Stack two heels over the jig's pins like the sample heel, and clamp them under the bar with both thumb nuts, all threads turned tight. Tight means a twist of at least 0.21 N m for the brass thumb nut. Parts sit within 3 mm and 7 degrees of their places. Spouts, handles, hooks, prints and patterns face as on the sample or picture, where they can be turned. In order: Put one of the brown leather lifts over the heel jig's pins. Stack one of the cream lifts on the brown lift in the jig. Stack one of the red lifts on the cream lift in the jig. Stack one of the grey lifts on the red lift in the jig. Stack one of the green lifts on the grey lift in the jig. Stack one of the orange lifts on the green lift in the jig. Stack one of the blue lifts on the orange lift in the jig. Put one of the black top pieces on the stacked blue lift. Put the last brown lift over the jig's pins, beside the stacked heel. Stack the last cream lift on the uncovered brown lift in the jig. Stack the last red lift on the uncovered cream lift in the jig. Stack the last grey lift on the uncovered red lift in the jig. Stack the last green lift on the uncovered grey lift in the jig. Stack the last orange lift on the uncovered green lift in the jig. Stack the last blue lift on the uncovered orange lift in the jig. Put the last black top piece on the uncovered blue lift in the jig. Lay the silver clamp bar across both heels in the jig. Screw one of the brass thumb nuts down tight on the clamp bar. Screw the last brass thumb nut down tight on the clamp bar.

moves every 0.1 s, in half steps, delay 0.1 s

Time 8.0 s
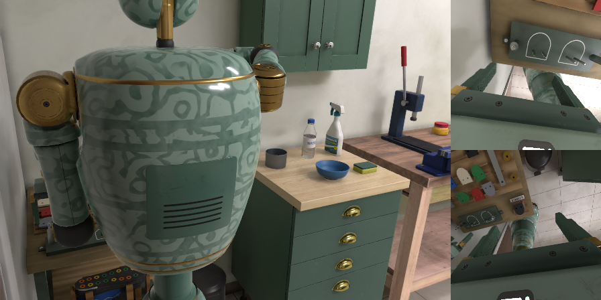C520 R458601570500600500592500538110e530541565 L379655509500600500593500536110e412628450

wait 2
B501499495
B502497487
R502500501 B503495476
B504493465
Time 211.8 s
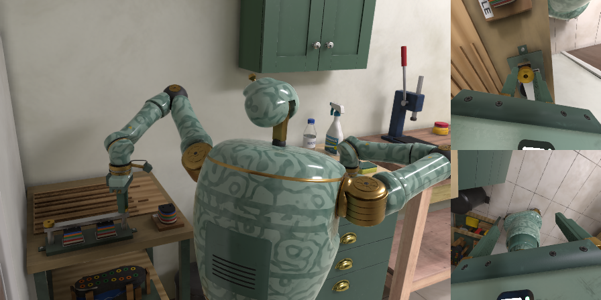C520 R605667558500600500587500451110e656603507 L418662538500600500497500400030e455579594

L499500498499596498500
L499500498500618497500
L499500498502622499500e497516508
L500500500502622499500
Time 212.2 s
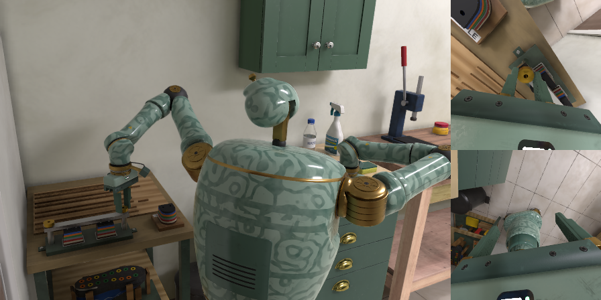C520 R605667558500600500587500451110e656603507 L418662538501600500444500417029e455580594

L500500500500622497500
L500500500500622497500
L500500500500622497500
L500500500502622496500
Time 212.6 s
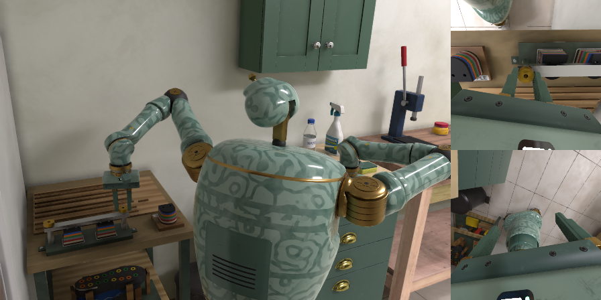C520 R605667558500600500587500451110e656603507 L418662538499600500400499491029e455583596

L500500500500622494500
L502500499499624496500
L502500499500624497500
L502500499500622497500
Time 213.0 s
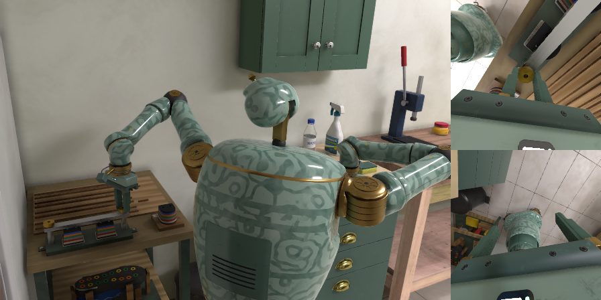C520 R605667558500600500587500451110e656603507 L418662538500600500431500572029e455585596

L502500499500622497500
L502500499500622497500e498522510
L502500499499622498500
L502500499499622498500
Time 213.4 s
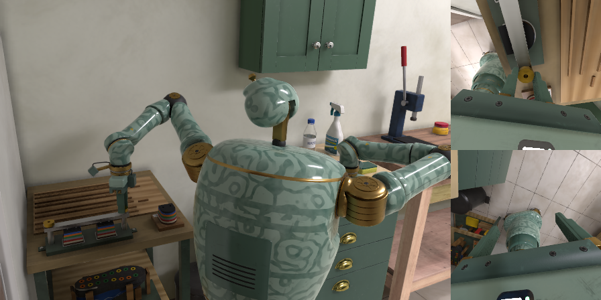C520 R605667558500600500587500451110e656603507 L418662538500600501513499599029e454588598

L502500499499622496500
L502500499499622496500
L500500497500624497500
L500500497500624497500
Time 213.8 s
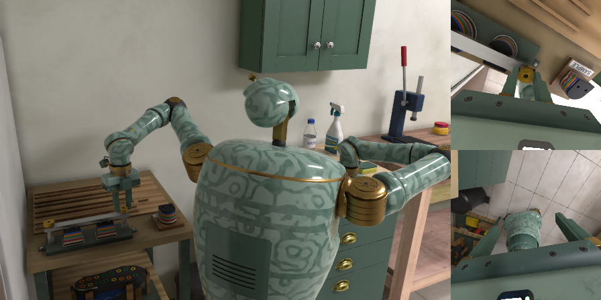C520 R605667558500600500587500451110e656603507 L418662538500600500585500553029e454592599

L500500497500614497511
L500500497500572497500
L499500498500528500500
hold
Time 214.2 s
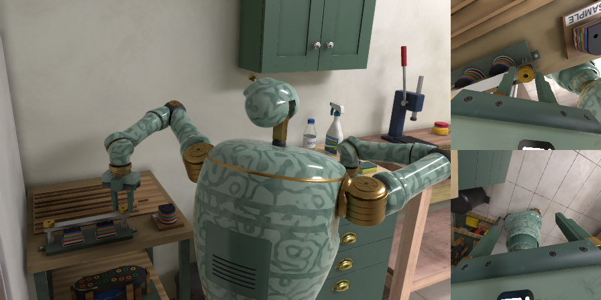C520 R605667558500600500587500451110e656603507 L418662538500600500599500483040e453595600

hold
hold
L500498500500450500500
L500500500500400500500
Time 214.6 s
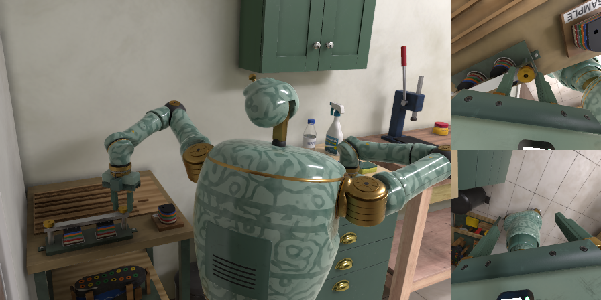C520 R605667558500600500587500451110e656603507 L418662538500600500598500478040e453595600

L502500499498378501500
L500500497498378501500
L499498498498378501500
L500498500500378503500
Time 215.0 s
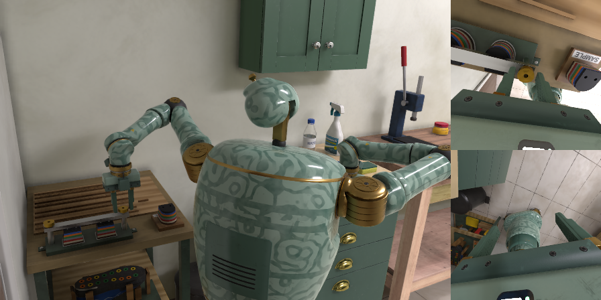C520 R605667558500600500587500451110e656603507 L418662538500600500584500554040e454592599

L500500500500378503500
L500500500500378503500
L499500498500378500500
L499500498500378500500
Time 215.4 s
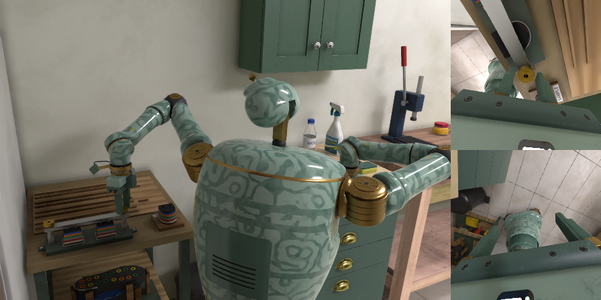C520 R605667558500600500587500451110e656603507 L418662538500600500511500599040e455588598

L500500500500378503500
L500498500500378503500
L502498499500376503500
L499500498498378501500
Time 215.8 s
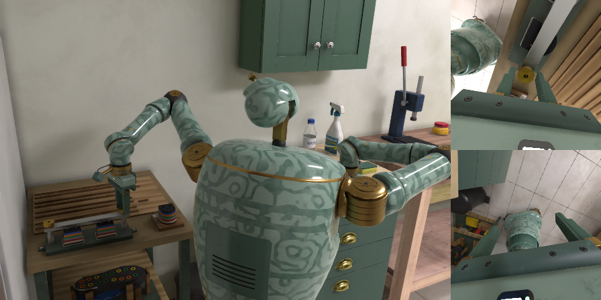C520 R605667558500600500587500451110e656603507 L418662538500600500430500571040e455584596

L500500500498378501500
L500500500500378503500
L502498499500378503500
L499498498500378503500
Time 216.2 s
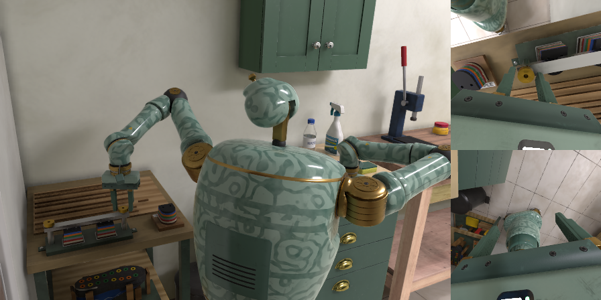C520 R605667558500600500587500451110e656603507 L418662538500600500401500490040e455582595

L499500498500376503500
L500500500500376503500
L500500500500378503500
L500500500500386500484
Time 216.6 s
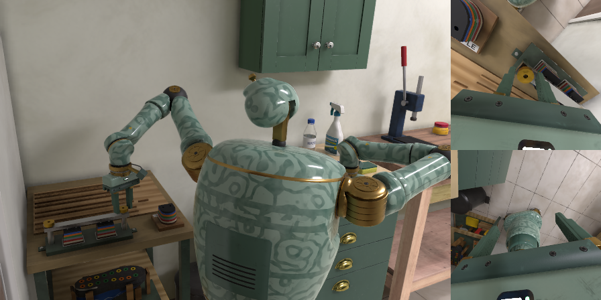C520 R605667558500600500587500451110e656603507 L418662538500600500446500416040e455580594

L500500500500428500500
L499498498500472500500
hold
L499498498500508500500
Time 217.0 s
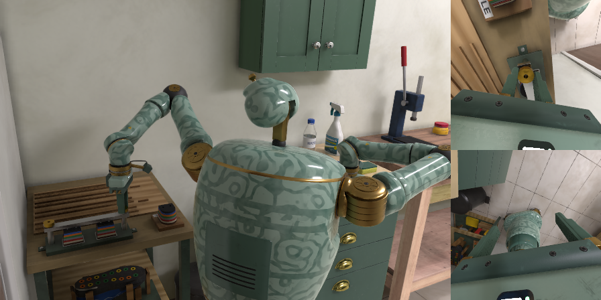C520 R605667558500600500587500451110e656603507 L418662538501600500498500400029e455579593

L499498498500550500494
L499498498500596500500e501512507
L500498500502618499500
L500498500500622497500
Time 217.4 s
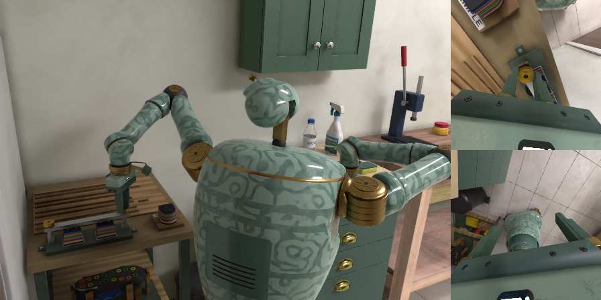C520 R605667558500600500587500451110e656603507 L418662538500600500464500407029e455580594

L500498500500622497500
L500498500500622497500
L500498500502622496500
L500498500502624496500
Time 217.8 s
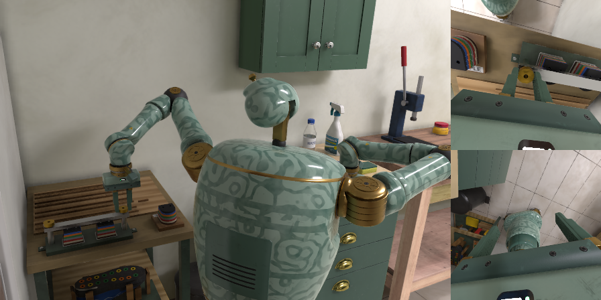C520 R605667558500600500587500451110e656603507 L418662538499600500405499469029e455582595

L500500500500624497500e495516504
L500500500500622497500
L502500499499622496500
L502500499499622496500
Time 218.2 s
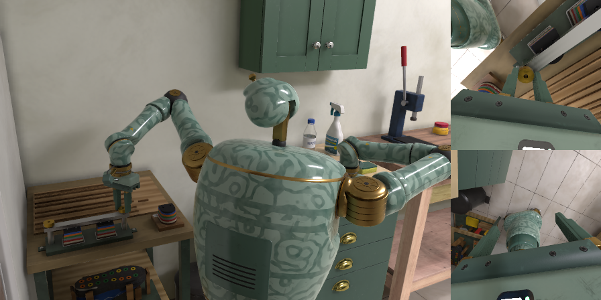C520 R605667558500600500587500451110e656603507 L418662538499600500416499555029e455584596

L502500499499622496500
L502500499499622496500
L502500499499624496500e498524510
L502500499500624497500
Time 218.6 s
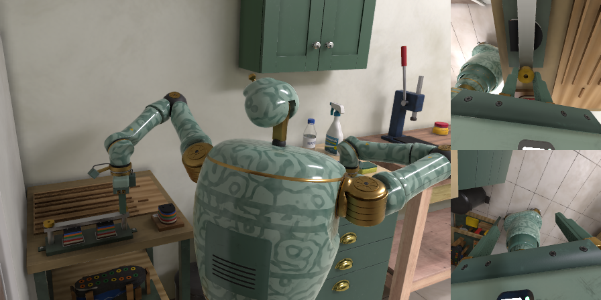C520 R605667558500600500587500451110e656603507 L418662538500600500490500599029e454587597

L502500499500622497500
L502500499500622497500
L502500499500622497500
L500500497500622497500
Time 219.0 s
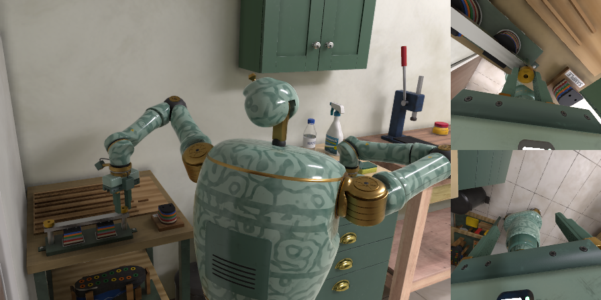C520 R605667558500600500587500451110e656602507 L418662538500600500571500570029e454591599

L500500497500622497500
L500500497500614497511
L500498497500574497500
L499498498499528498500
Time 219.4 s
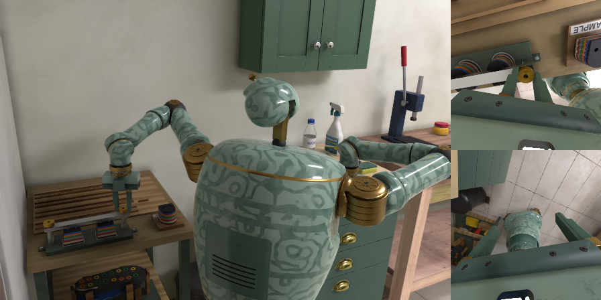C520 R605667558500600500587500451110e656602507 L418662538500600500600500491034e453595600

L500500500
hold
hold
hold
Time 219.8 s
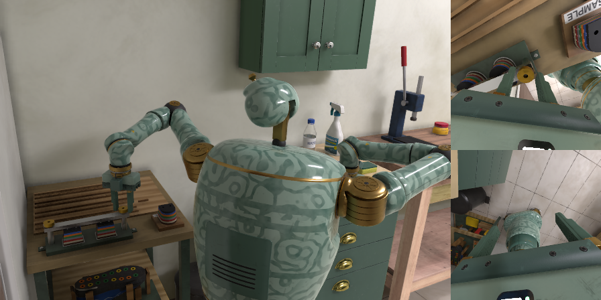C520 R605667558500600500587500451110e656602507 L418662538500600500598500479040e453596600

L500498500500450500500
L500498500500402500500
L499500498500380503500
L499500498498378501500
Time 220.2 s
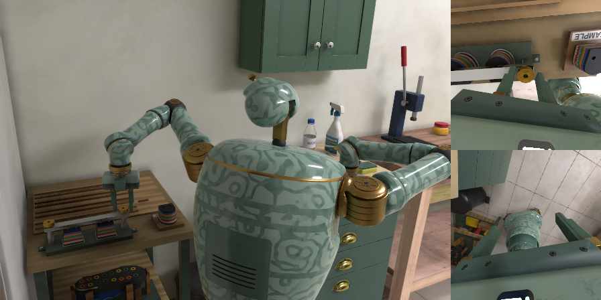C520 R605667558500600500587500451110e656602507 L418662538501600500597499523040e454594599

L500500500498376501500
L500500500500378503500
L502500499500378503500
L502498499501378502500
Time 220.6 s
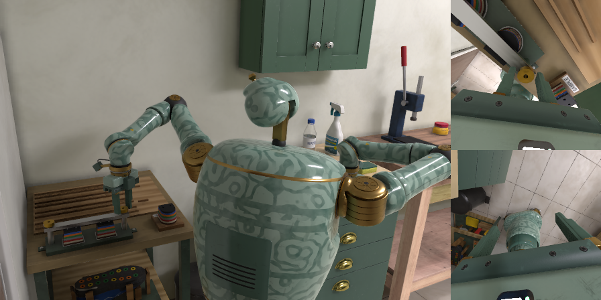C520 R605667558500600500587500451110e656602507 L418662538500600500543500590040e454589598

L499498498500378500500
L499500498498378501500
L499500498498378501500
L500500500500378503500
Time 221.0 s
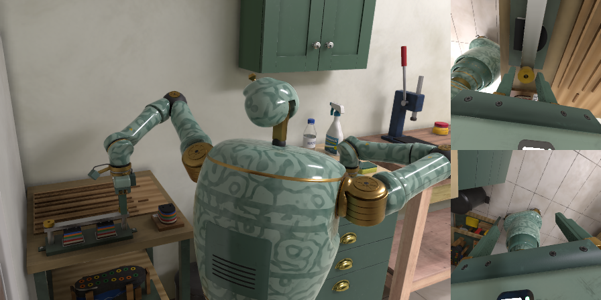C520 R605667558500600500587500451110e656602507 L418662538501600500456501590040e454586597

L500498500500378503500
L500500500500376503500
L500500500500376503500
L500500500500378503500e500498497
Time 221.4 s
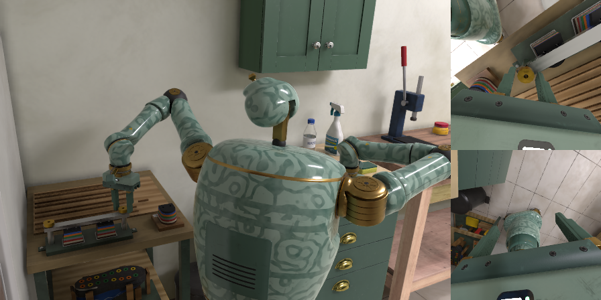C520 R605667558500600500587500451110e656602507 L418662538500600500402500522040e455583595

L499498498500378503500
L499498498500378500500
L500498500500378500500
L502500499500378503500
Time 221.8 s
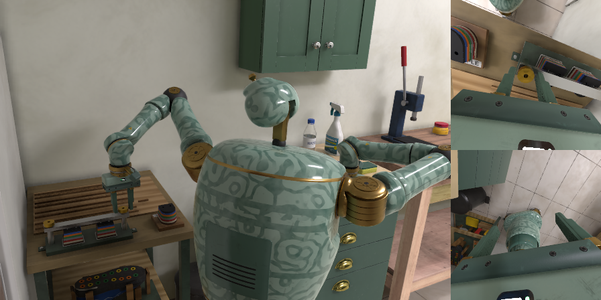C520 R605667558500600500587500451110e656603507 L418662538501600500421501438040e455581595

L500500500500378503500
L500500500498386501484
L499500498498426501500
hold
